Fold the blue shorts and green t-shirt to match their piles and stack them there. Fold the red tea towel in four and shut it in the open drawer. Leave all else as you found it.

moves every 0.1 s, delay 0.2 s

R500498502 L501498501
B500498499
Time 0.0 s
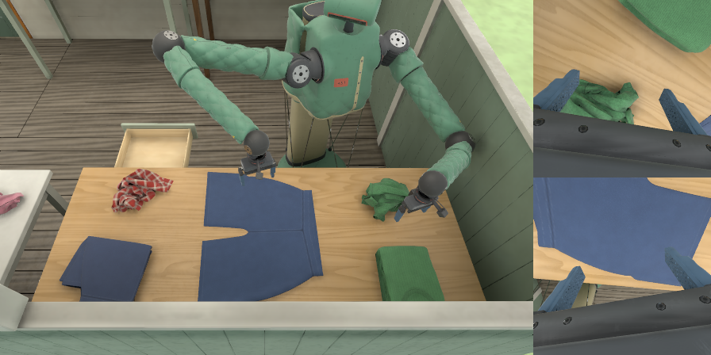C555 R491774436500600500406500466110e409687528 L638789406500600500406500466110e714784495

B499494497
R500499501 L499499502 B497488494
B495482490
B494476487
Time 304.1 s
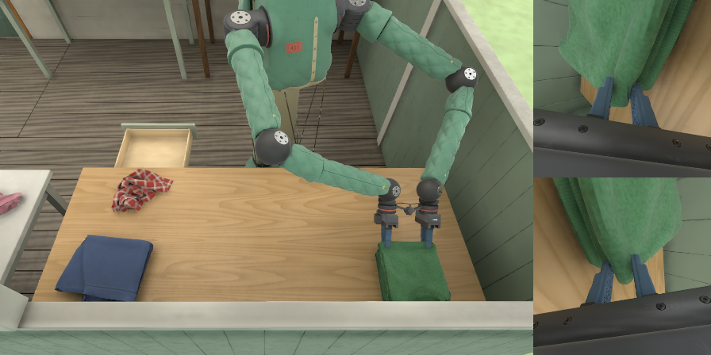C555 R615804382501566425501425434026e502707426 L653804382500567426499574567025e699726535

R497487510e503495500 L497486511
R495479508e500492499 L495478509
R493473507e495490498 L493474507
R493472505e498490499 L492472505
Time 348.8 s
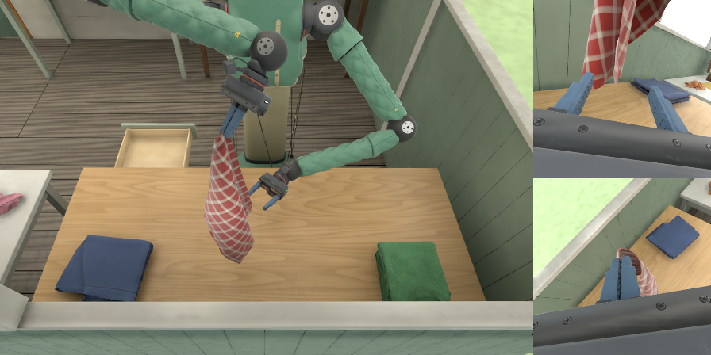C555 R474653384452564441422500563002e390606480 L489773410437489423423500564076e640759496

hold
hold
hold
L496498498500500500497
L493498494500500500492
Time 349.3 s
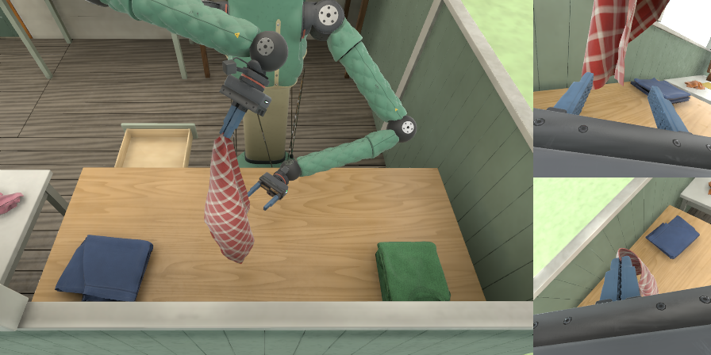C555 R474653384452564441422500563002e390606480 L489773410437489423423500564076e640759496

L490497491
L488497488500500500495
L486496487
L486496487500500500497
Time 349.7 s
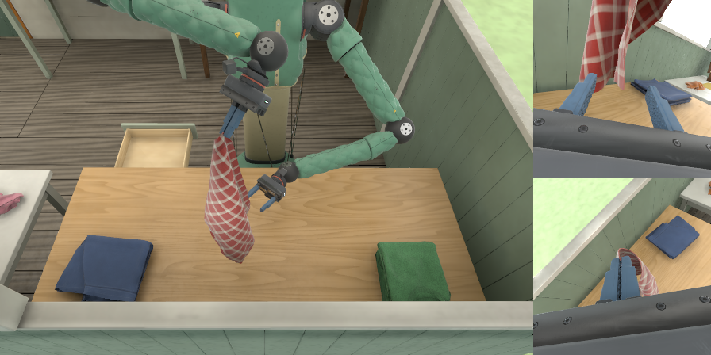C555 R474653384452564441422500563002e390606480 L486773406437489423423500564063e637760493

L489497490
L491497493
L495498497
hold
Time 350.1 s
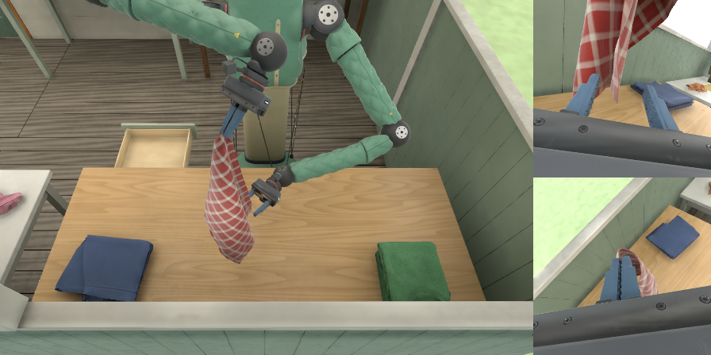C555 R473653384452565441422500563002e390606480 L481772401437489423423500564060e632760489

hold
hold
hold
hold
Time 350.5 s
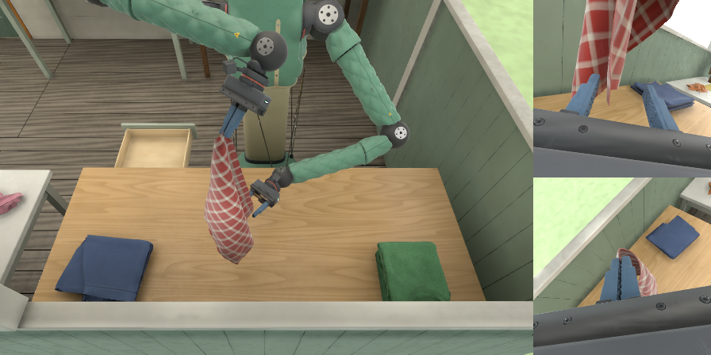C555 R474653384452564441422500563002e390606480 L481772400437489423423500564060e632760488

hold
L499499501500500499480
hold
hold
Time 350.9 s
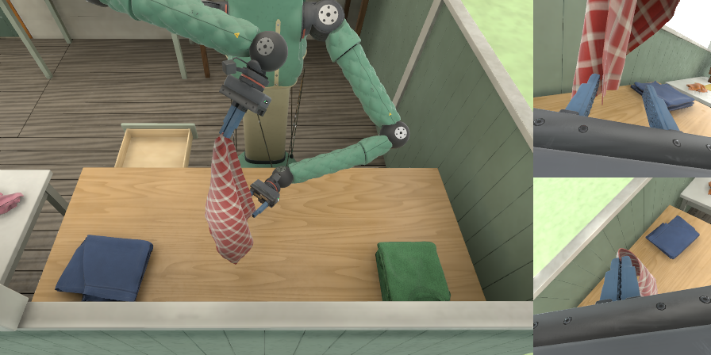C555 R473653384452565441422500563002e390606480 L481772400437490423423500564060e632760488

hold
L500498501500500500480
hold
hold
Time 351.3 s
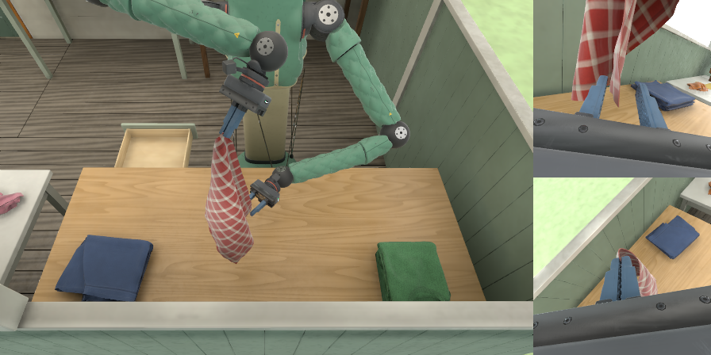C555 R474653384452565441422500563002e390606480 L481772400437490423423500564020e632760488

hold
L499498501500500500480
hold
hold
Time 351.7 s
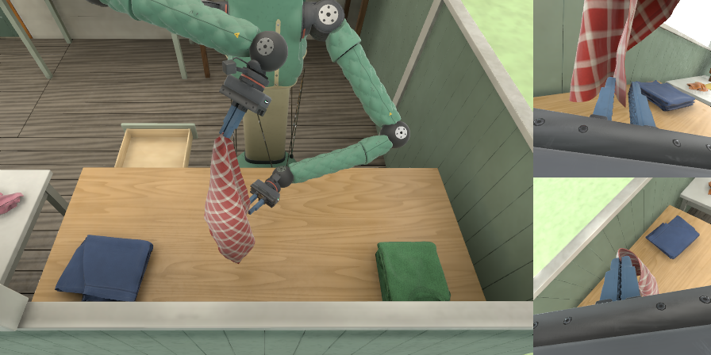C555 R474653384452565441422500563002e390606480 L481772400437490423423500564002e632760488

hold
hold
hold
hold
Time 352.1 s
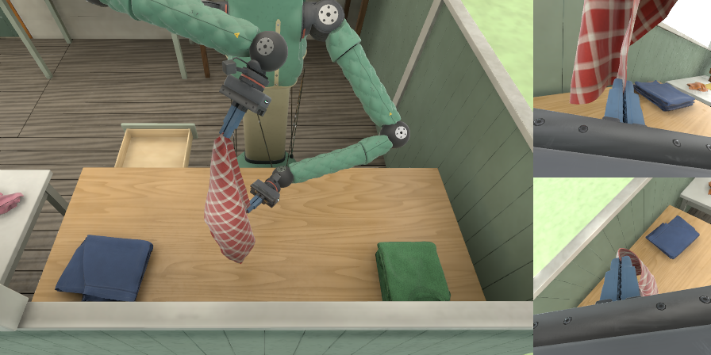C555 R474653384452565441422500563002e390606480 L481772400437490423423500564002e632760488

hold
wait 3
R497500498501502499500 L503495505501501499500
R495502493503504497500e508508490 L508491509503503497500
R492504488505507494500e508511487 L515487512506506494500
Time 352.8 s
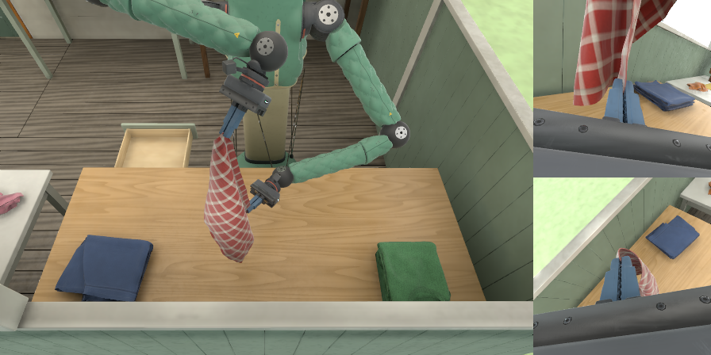C555 R473653384452565441422500563002e390607480 L481772400437490423423500564002e633759488

R491505486507508493500 L519483513507509492500
R489506487508508493500 L522482512508509492500
R488506489507509493500 L522483511508509492500
R486506491506509492500 L523483509508509491500
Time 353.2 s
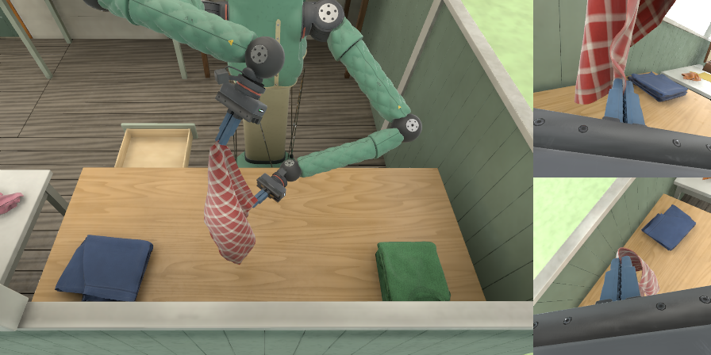C555 R470655378452573452429500571002e391610476 L488766405429502429429501571002e645741487

R485505492506508491500 L523484507507509490500
R485504494505507492500 L521486505506508491500
R486503496505506494500 L518488504505507492500
R488503498504505495500 L517489504505506493500
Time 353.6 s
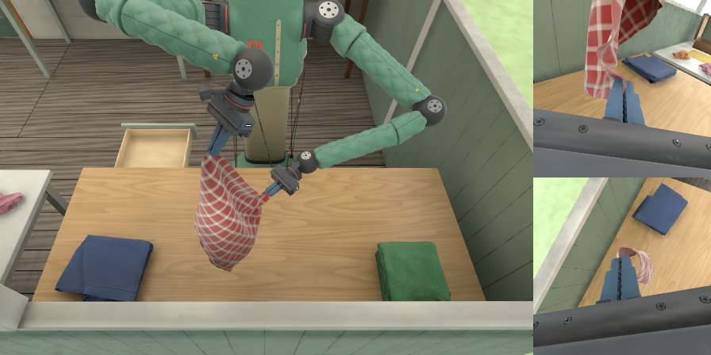C555 R465658374456583465439501579002e389616473 L498760408423519439438501579002e655715486

R489504499504505494500e501511492 L517488503505505494500
R488505500504506494500 L517488502505505493500
R488505501504506494500 L517489501504506493500
R487506502504506493500 L518488500504506492500
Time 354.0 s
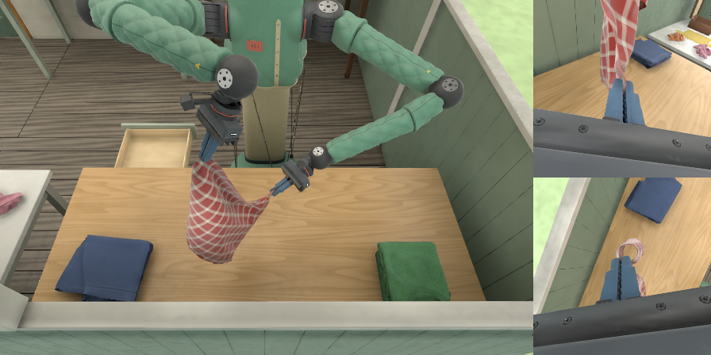C555 R461661372461589474445500584002e387618472 L506756410420530448445500584002e658693486

R487507502503506493500 L519487499504506492500
R486509502504506492500 L521485497504507491500
R485511503504507491500 L523484496505507490500
R484512504505507490500 L525483495505507489500e488447502
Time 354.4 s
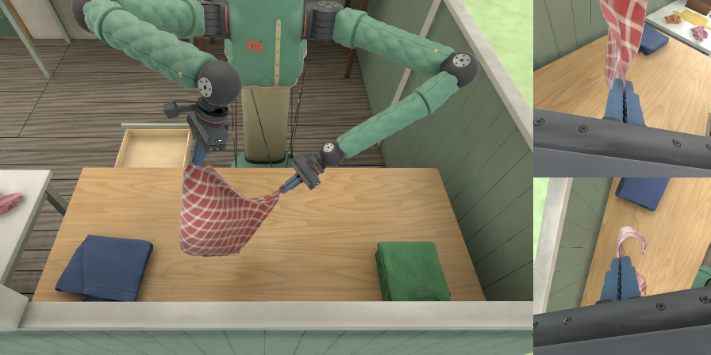C555 R456664372468593483453501588002e382623472 L515751409420542457453500588002e658669488

R484515506505508490500 L525482494505508488500e488458502
R485516507504508489500 L526482492505508487500e490469502
R486516508503508489500 L524482491505508488500e493481501
R486519509504508489500 L524481490504508488500e496491500
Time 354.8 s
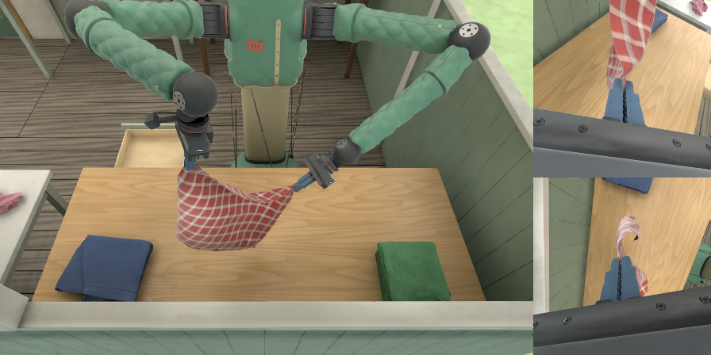C555 R450671373481598492463500593002e373630472 L526744406423557469463500593002e655649492

R488520511504507489500 L522482489503508488500e497499497
R489520511503507488500 L522482488503507487500e498504495
R490521511503507489500 L520482489503507487500e497509492
R491523512503507488500 L520481488503507487500e496511490
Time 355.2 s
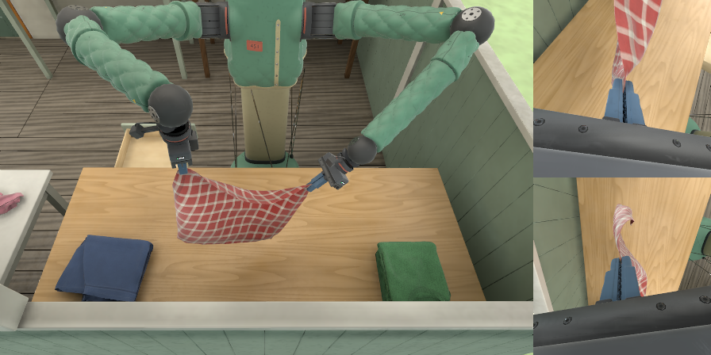C555 R444679376496600499474500596002e363638475 L536737401432571481474500596002e656644494

R493525512502507488500 L519481487502507487500e492508487
R493525511502507488500 L518482488502507487500e489504486
R495526511502506488500e483525504 L516481489502506487500e487503485
R495527511501506488500e484525505 L515481489502506487500e485500483
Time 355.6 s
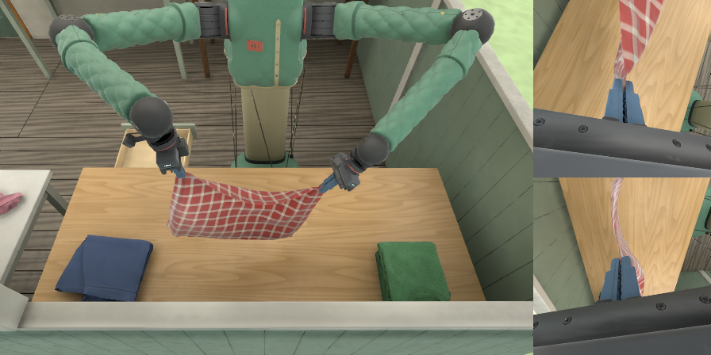C555 R441690381513599502484500599002e352647479 L545730396445583491484500599002e655646493

R498528510501506488500e484527504 L514481490501506487500e482495484
R499529508501505487500e486529503 L514481491501505487500e482495484
R500530507501505487500 L514480492500505486500e482496484
R500528506500504488500 L513481493500505487500
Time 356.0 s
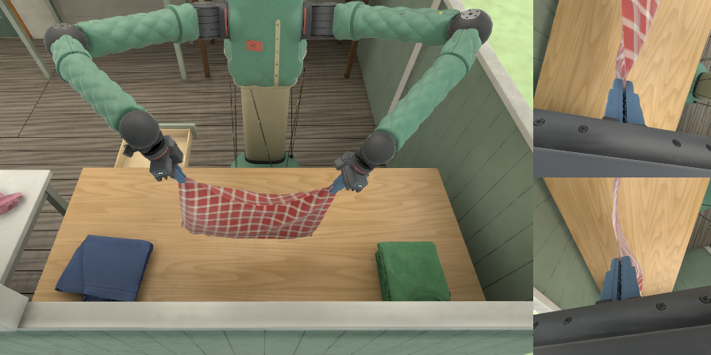C555 R440702384531595502493500600002e343657484 L552723391461592497492500600002e651643490

R501523505500503490500 L510484496500504489500
R501516504500503493500 L506488498500502493500
R501507503 L503494500500501497500
L502497501500500499500
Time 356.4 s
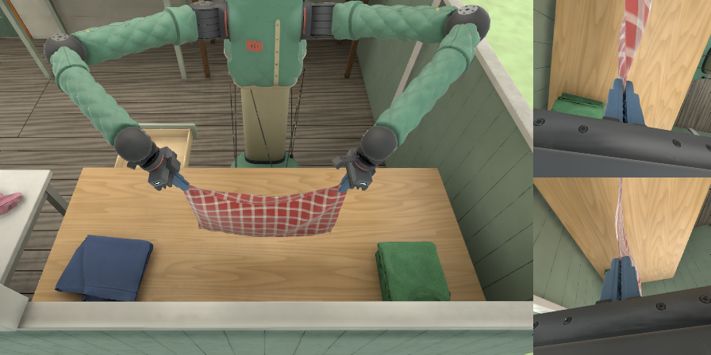C555 R440714386546589501498500600002e337667488 L557716388478597499499500600002e647639488

hold
R502498501
hold
hold
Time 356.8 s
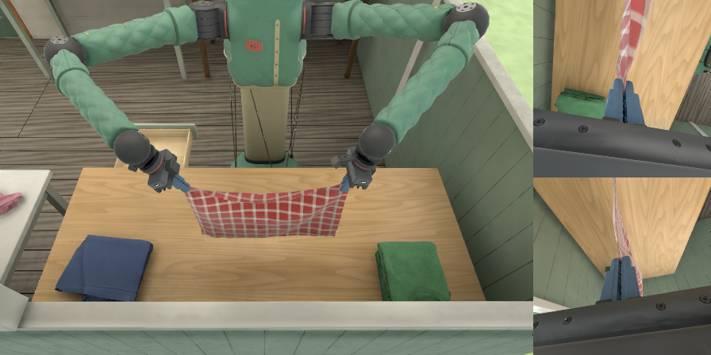C555 R440715386547588500499500600002e336667488 L557715387479598500499500600002e646638487

R501498501
hold
R501498501
hold
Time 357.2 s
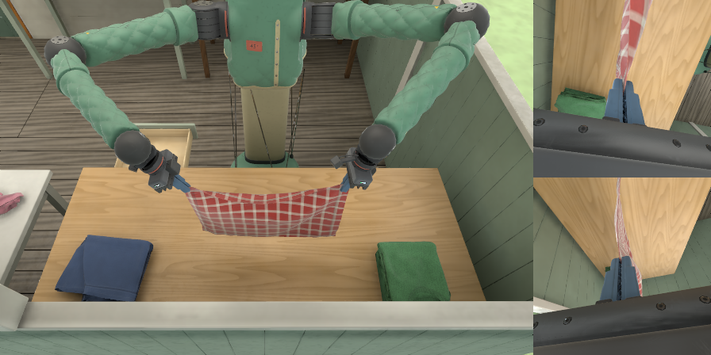C555 R440715386547588500499500600002e337667488 L557715387479598500499500600002e646638487

hold
hold
hold
hold
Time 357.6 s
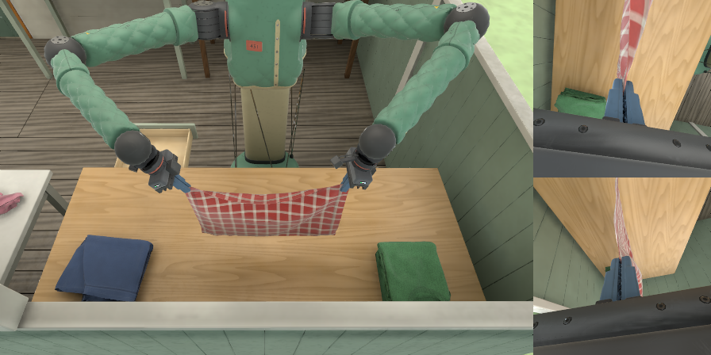C555 R440715386547588500499500600002e337667488 L557715387479598500499500600002e646638487

hold
hold
hold
hold
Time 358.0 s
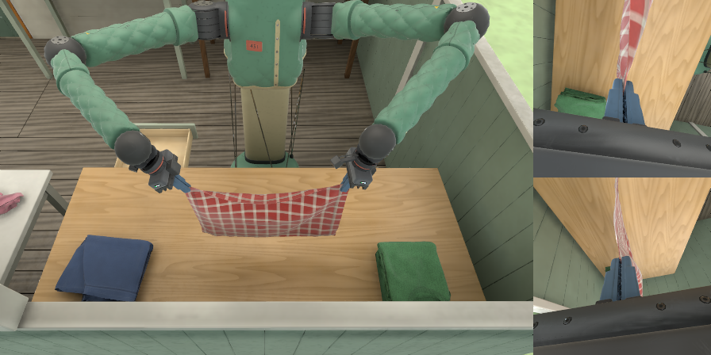C555 R440715386547588500499500600002e337667488 L557715387479598500499500600002e646638487

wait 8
R500504500 L502505500
R499511498 L502512498500500499500
R498519496e508509489 L503519497500500498500e489509485
R498525496e507510490 L503524496500500498500e488509484
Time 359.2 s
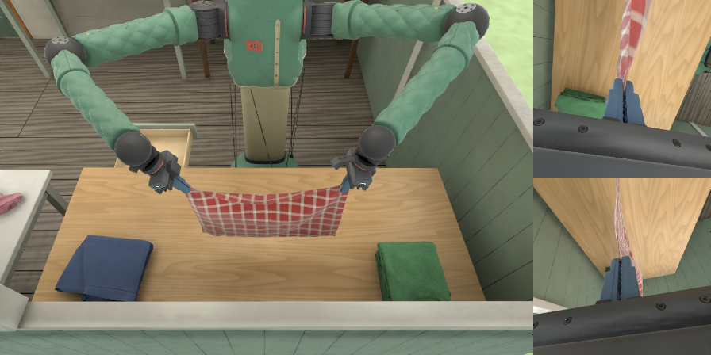C555 R440717386547588500499500600002e337668487 L557718387480598500499500600002e646640487

R498527499499500500500 L503527498499500498500
R498528502498501500500 L503529501498500498500e498523487
R499527504497501500500 L503528505497500499500e504530490
R500526507497502500500 L503528508497500500500
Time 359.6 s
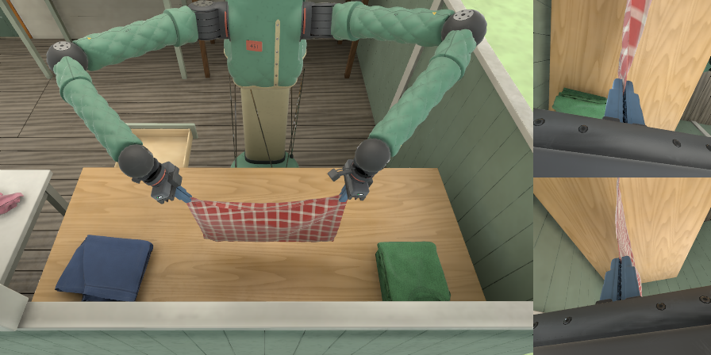C555 R439730384547588499499501600002e336672487 L558729385483598499498501600002e645644484

R501524510497502500500 L502524509496499501500
R500520513497502500500 L501519512496499500500
R499517519497502500500 L501517519496500500500
R500515525497501500500e493505508 L500515525497500500500
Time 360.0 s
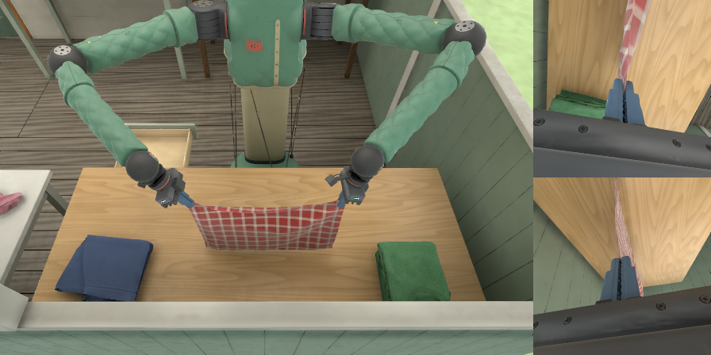C555 R439740388547588494502505600002e333677490 L559740389483598493497506600002e650650485

R500514527497501500500 L500514528497499500500e510516504
R501513526498501500500 L500513527e511519504
R501514526499501500500 L502515527498500500500
R501513525499501500500 L501513525
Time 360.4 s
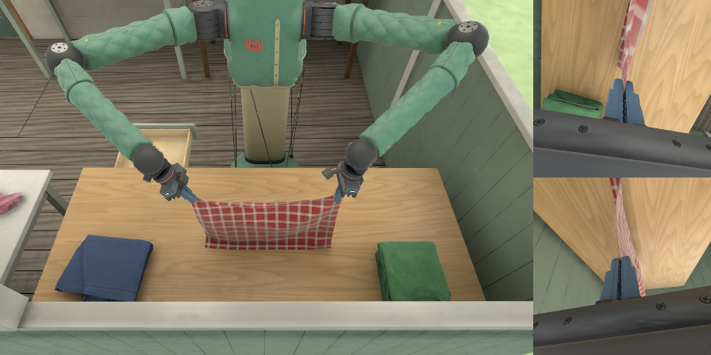C555 R438747398547588490504510599002e328678497 L558747400483598489497511599002e656655490

R500513525499501500500 L500514525499500500500
R500514526 L500514525499500500500
R500514526499500500500 L500514526499500500500
R500514526e495505507 L501514526e507515503
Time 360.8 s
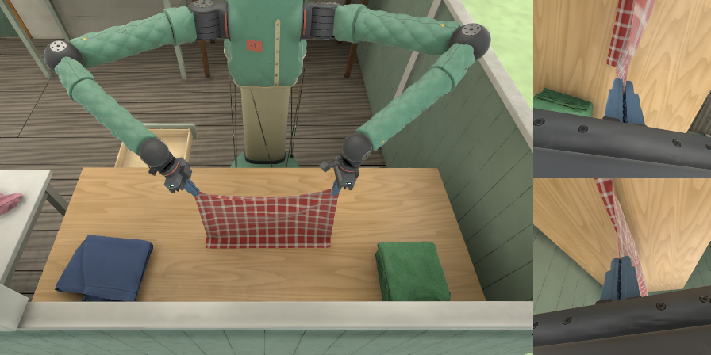C555 R439753408547587488505511599002e323681503 L559754410483598487497513599002e661658494

R500514525e497504505 L501514525e508522503
R500515525 L501516525501500500500
R501516524501500500500 L501517524
R501516524502499500500 L501517524501500500500
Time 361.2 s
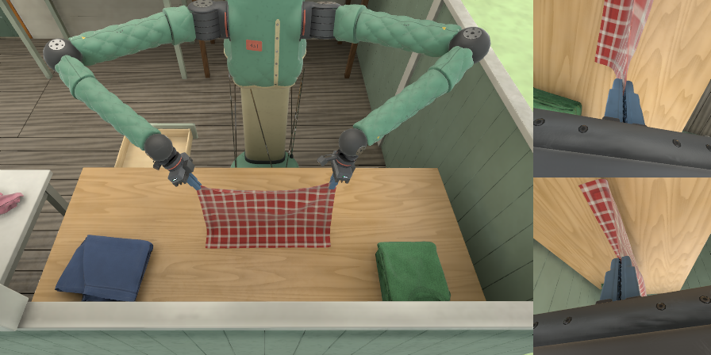C555 R438760419547587487505512599002e320683508 L558760420483598487497513599002e665665498

R500518524 L500517524501500500500
R500517523501499500500 L500517524502501500500
R500518523502499500500 L500518523503501500500e500507497
R500519523503499500500 L500519523503501500500
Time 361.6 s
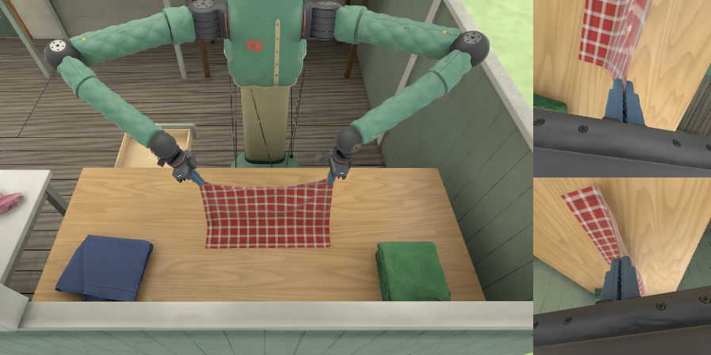C555 R438768429547588490504510599002e318686512 L558768430483598489497511599002e668669500

R500519522503498500500 L500519521503501500500e502516498
R500520521504498500500 L501521522504501500500e504525500
R501521521504498500500 L501521522505500500500
R501520520504498501500e503506494 L501520520504500500500
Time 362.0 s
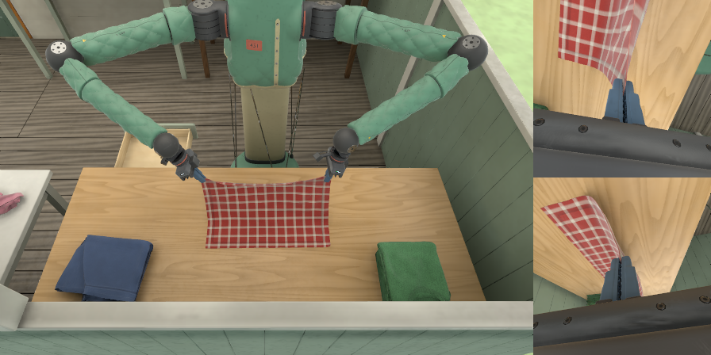C555 R438777438548588495501505600002e316690514 L558777439483598494498506600002e669676501

R501517517503498501500e502503494 L501517516503501500500
R500511512502499500500 L500512512503501500500
R500506507 L500506507
hold
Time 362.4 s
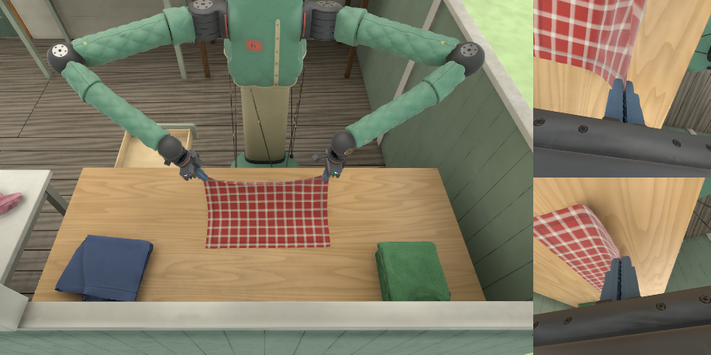C555 R438785445547588500499500600002e316691514 L558785446483599500499500600002e670680501

hold
hold
hold
hold
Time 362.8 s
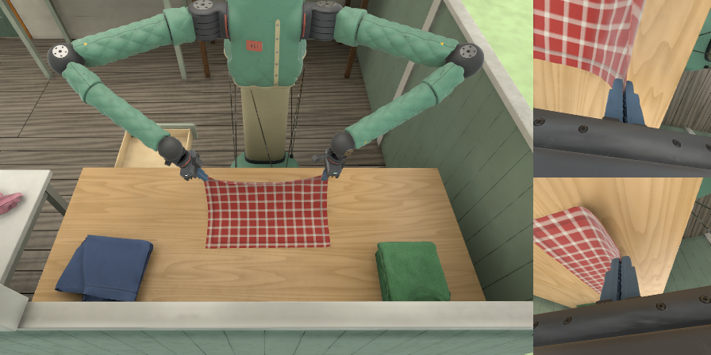C555 R438786445547588501499500600002e316692514 L558786446483599500499500600002e670680501

L501499501
hold
L501499501
L501498501
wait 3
R500499496501500500500 L501500496501500500500
R501499490503499500500 L501500490503501500500
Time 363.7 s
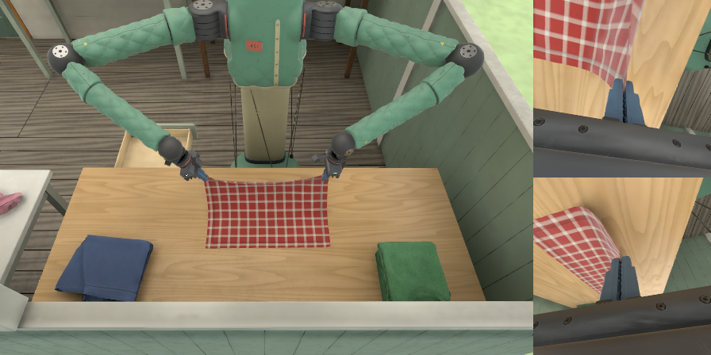C555 R438785445547588500499500600002e316692514 L558785446483599500499500600002e670680501

R501500482506499500500 L501501484505501500500
R501501477507499501500 L501502480506501500500e484499479
R501501476507499501500 L501503477507501500500e484499478
R501501476507499500500 L501503477507501500500e483502478
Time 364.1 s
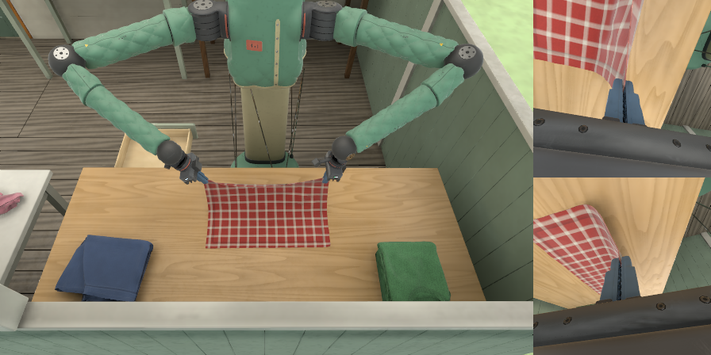C555 R438786439547588506498494600002e320692507 L559786441483598506500494600002e666680496

R501501476508501500500 L501503478507501500500e481505477
R501502475509502500500 L501503477508501499500e480505476
R500502475510502501500 L501503476508500499500e477507474
R500504475510503501500 L501505476509500499500e475509473
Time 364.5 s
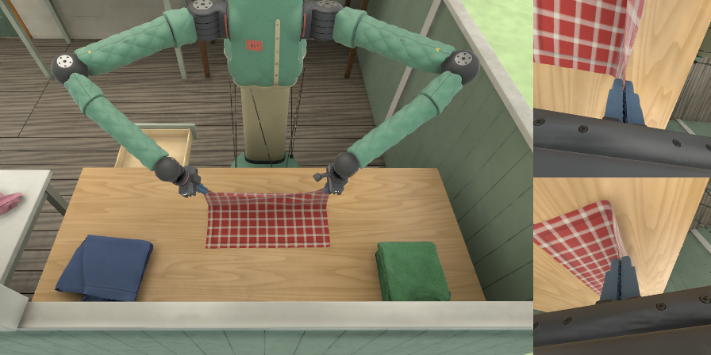C555 R439787428547587517498482598002e327693498 L559788430483597517501483599002e660681488

R501503475509503500500 L502506477509500499500
R501503477510503500500 L501506479509500499500
R501504481510506502500 L501505483508499498500
R501505485510509504500 L501505486506498497500
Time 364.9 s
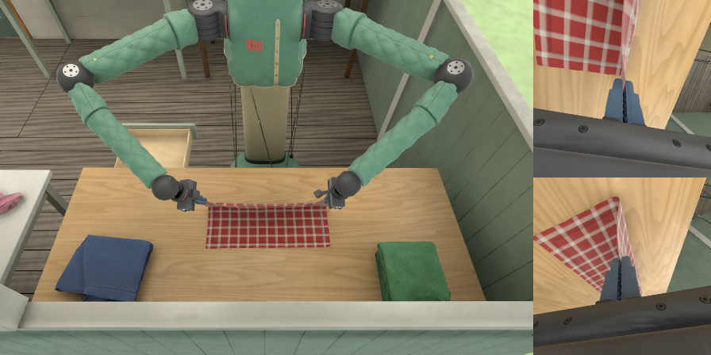C555 R439789417547584528502468595002e334695488 L560791420484594530501470595002e652684480

R500505488510511506500 L501505489505497497500
R500504489511512506500 L501505490506497497500
R501505490511512506500e522503478 L501506491506497497500e477509482
R500506490511512506500 L501507491505497497500e478510482
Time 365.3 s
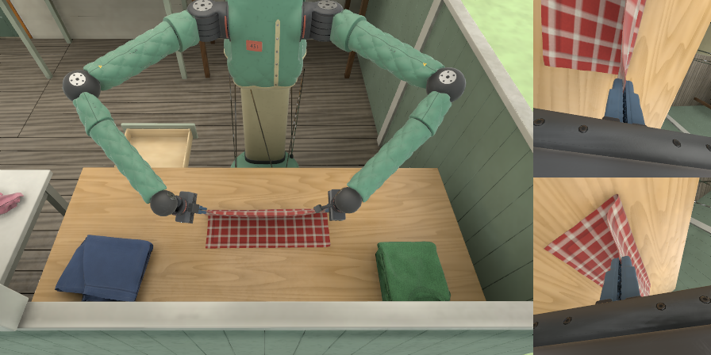C555 R439792410546582535517454587002e340696482 L560794413486591538497461592002e646686474

R500507490511512507500 L501506491505497497500e478509482
R500508491511513507500 L501506492506497497500
R501508491511513506500 L501507492506497497500
R501509491510512506500 L501508492505497497500
